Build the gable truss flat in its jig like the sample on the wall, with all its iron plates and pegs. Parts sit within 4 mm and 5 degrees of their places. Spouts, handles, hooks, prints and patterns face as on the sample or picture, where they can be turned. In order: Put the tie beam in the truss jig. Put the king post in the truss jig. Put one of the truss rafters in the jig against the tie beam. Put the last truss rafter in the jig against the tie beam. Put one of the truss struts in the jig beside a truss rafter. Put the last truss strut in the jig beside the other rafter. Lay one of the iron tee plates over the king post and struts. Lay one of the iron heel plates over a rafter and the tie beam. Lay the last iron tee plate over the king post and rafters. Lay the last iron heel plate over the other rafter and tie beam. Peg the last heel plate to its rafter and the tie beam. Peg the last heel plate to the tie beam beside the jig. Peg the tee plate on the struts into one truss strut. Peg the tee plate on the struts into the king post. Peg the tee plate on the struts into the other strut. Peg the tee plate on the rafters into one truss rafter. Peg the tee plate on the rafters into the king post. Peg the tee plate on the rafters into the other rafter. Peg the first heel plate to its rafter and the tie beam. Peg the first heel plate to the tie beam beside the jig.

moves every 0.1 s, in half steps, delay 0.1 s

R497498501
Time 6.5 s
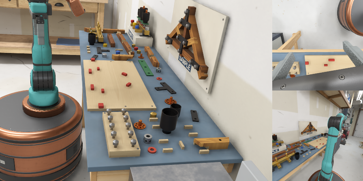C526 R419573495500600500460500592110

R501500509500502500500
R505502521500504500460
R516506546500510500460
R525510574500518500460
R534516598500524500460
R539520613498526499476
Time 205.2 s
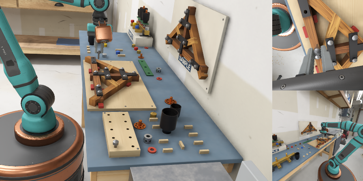C526 R464604571500600499598500519017

R468504610
R469512608
R474530595
R479544578
R487548550
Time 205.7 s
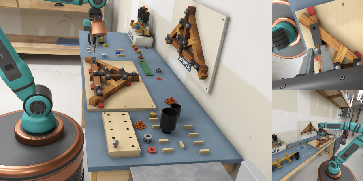C526 R457608595500600499598500519017

R493540525
R499524508
hold
hold
R500498500
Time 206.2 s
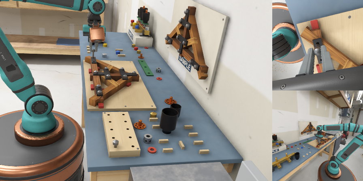C526 R455615599500600500598500519017

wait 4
R501500498
hold
hold
hold
R499502502
R499504502
R499510502
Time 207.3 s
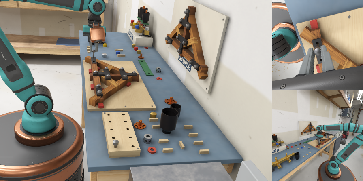C526 R456615599500600500598500519017

R498514499
R498518499
R498520499
R500518500
R500514500
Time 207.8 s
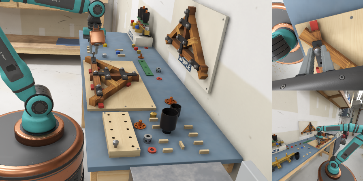C526 R456619599500600500598500519017

R500512500
R500510500
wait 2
R500504500500500500510
R500500500500500500506
R500494500
R500486500
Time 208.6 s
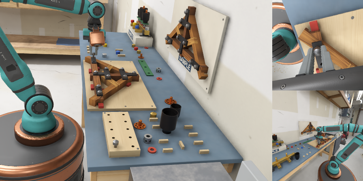C526 R455620599500600500598500519017

R500478500
R498474499
hold
hold
hold
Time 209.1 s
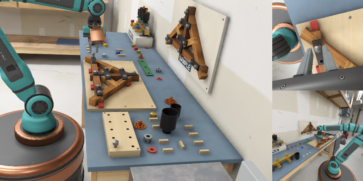C526 R455616599500600500598500519023

R500498500500500500488
hold
hold
hold
R498504499
R498512499
